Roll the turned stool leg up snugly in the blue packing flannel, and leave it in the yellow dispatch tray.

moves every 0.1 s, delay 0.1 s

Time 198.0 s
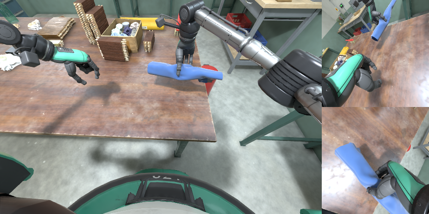C556 R522591359494582443508557582028t520518625i519563627m504558627r487555622l472552609e571543296 L431580339500600500425500434020t515478624i516428625m506457574r490459566l479461560e374535250 E504552

B501508505
B500509506
B500509507
B501510507
B501510507
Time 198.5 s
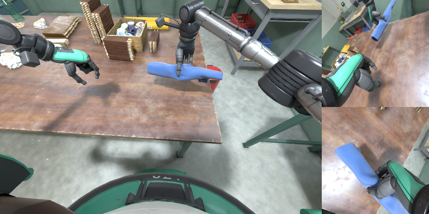C556 R522591359494582443508557582028t520518625i519563627m504558627r487555622l472552609e572543296 L431580339500600500425500434020t515478624i516428625m506457574r490459566l479461560e374535250 E504552

B500510507
B500510507
B501510507
B501508507
B500507505
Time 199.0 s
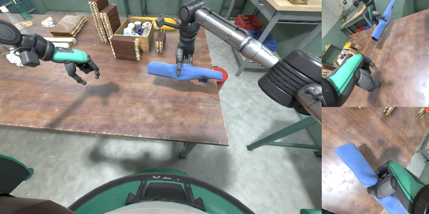C556 R522591359495582443508557582028t520518625i519563627m504558627r487555622l472552609e572543297 L431580339500600500425500434020t515478624i516428625m506457574r490459566l479461560e374535250 E504552

B500506504
B500505503
B500503503
hold
B500501501
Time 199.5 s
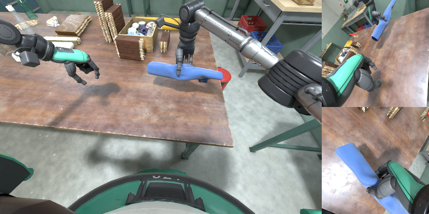C556 R522591359495582443508557582028t520518625i519563627m504558627r487555622l472552609e572543296 L431580339500600500425500434020t515478624i516428625m506457574r490459566l479461560e374535250 E504552

B500502501
B501503502
B501504503
B500506504
B500507505
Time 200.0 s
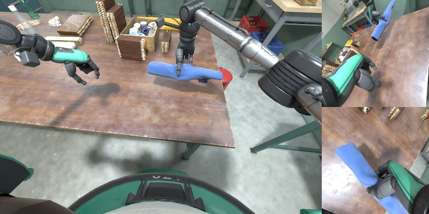C556 R522591359494582443508557582028t520518625i519563627m504558627r487555622l472552609e572543296 L431580339500600500425500434020t515478624i516428625m506457574r490459566l479461560e374535250 E504552

B500508505
B501509506
B501510507
B501510507
B500510507
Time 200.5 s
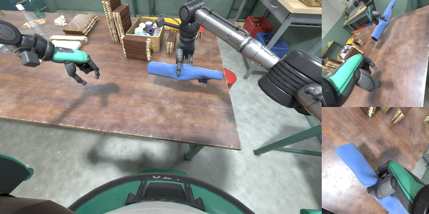C556 R522591359494582443508557582028t520518625i519563627m504558627r487555622l472552609e572543297 L431580339500600500425500434020t515478624i516428625m506457574r490459566l479461560e374535250 E504552

B500510508
B500510508
B501510507
B501510507
B500509506
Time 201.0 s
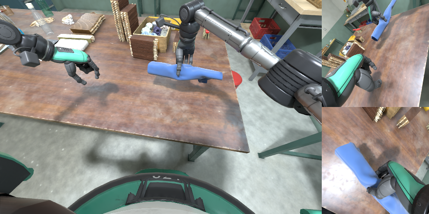C556 R522591359495582443508557582028t520518625i519563627m504558627r487555622l472552609e572543297 L431580339500600500425500434020t515478624i516428625m506457574r490459566l479461560e374535250 E504552

B500508506
B501507505
B501506504
B500505503
B500504503
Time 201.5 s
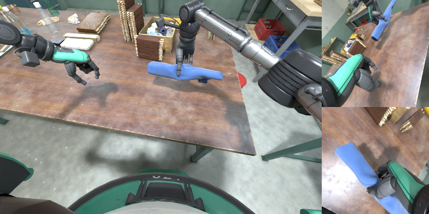C556 R522591359495582443508557582028t520518625i519563627m504558627r487555622l472552609e572543297 L431580339500600500425500434020t515478624i516428625m506457574r490459566l479461560e374535250 E504552

hold
hold
B500501501
B500502502
B500503502
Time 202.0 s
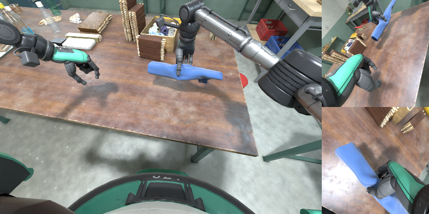C556 R522591359494582443508557582028t520518625i519563627m504558627r487555622l472552609e572543296 L431580339500600500425500434020t515478624i516428625m506457574r490459566l479461560e374535250 E504552

B500505503
B500506504
B500507505
B501507505
B501508506
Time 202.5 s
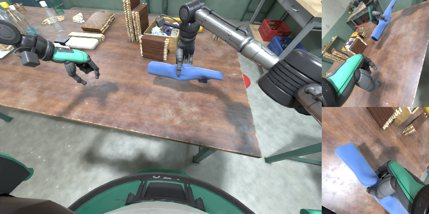C556 R522591359494582443508557582028t520518625i519563627m504558627r487555622l472552609e572543296 L431580339500600500425500434020t515478624i516428625m506457574r490459566l479461560e374535250 E504552

B501509507
B500510507
B500510507
B500511507
B501511508
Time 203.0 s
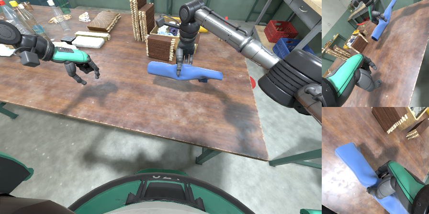C556 R522591359495582443508557582028t520518625i519563627m504558627r487555622l472552609e572543296 L431580339500600500425500434020t515478624i516428625m506457574r490459566l479461560e374535250 E504552

B501511508
B501510507
B500510507
B500509507
B500509506
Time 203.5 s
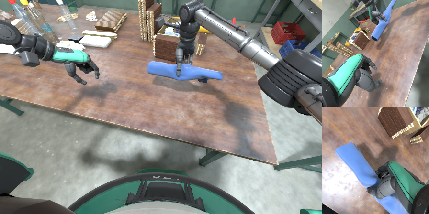C556 R522591359495582443508557582028t520518625i519563627m504558627r487555622l472552609e572543296 L431580339500600500425500434020t515478624i516428625m506457574r490459566l479461560e374535250 E504552

B501508506
B501507505
B500506504
B500505504
B500504503
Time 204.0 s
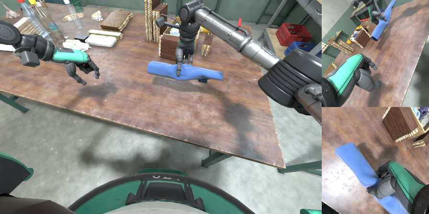C556 R522591359495582443508557582028t520518625i519563627m504558627r487555622l472552609e572543296 L431581339500600500425500434020t515478624i516428625m506457574r490459566l479461560e374535250 E504552

B500503502
hold
hold
B500501501
B500502502
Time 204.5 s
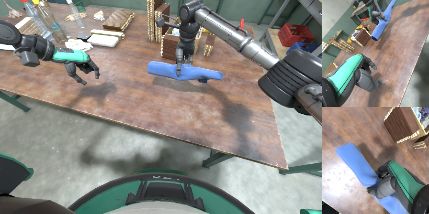C556 R522591359495582443508557582028t520518625i519563627m504558627r487555622l472552609e572543296 L431580339500600500425500434020t515478624i516428625m506457574r490459566l479461560e374535250 E504552

B501504502
B501505503
B500506504
B500507505
B500508506
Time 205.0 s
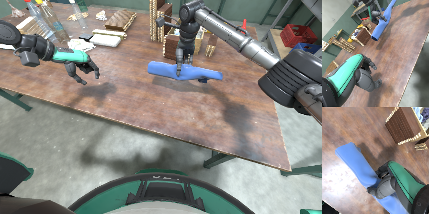C556 R522591359494582443508557582028t520518625i519563627m504558627r487555622l472552609e572543296 L431580339500600500425500434020t515478624i516428625m506457574r490459566l479461560e374535250 E504552

B500508507
B501509507
B501510507
B501511507
B500511507
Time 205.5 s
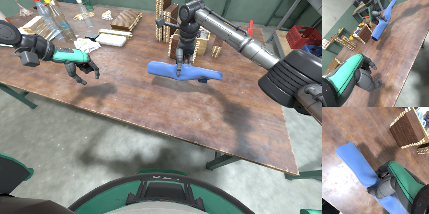C556 R522591359494582443508557582028t520518625i519563627m504558627r487555622l472552609e572543296 L431580339500600500425500434020t515478624i516428625m506457574r490459566l479461560e374535250 E504552

B500511508
B500510508
B501510507
B501510507
B501510507
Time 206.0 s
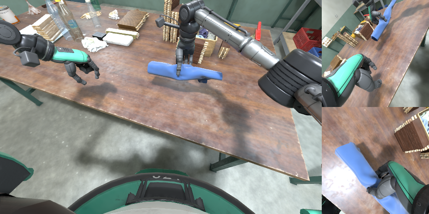C556 R522591359495582443508557582028t520518625i519563627m504558627r487555622l472552609e572543297 L431580339500600500425500434020t515478624i516428625m506457574r490459566l479461560e374535250 E504552

B500509506
B500508506
B500507505
B501506504
B501505504
